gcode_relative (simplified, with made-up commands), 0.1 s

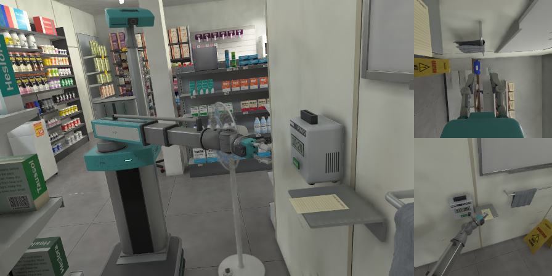R 680 685 1159, 87 49 0, 0 -1 100, 26. Camera 1432 538 1436, -96 -3 -27, 0 99 -11

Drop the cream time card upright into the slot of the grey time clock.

G91 G1 X0.0 Y0.0 Z-9.9
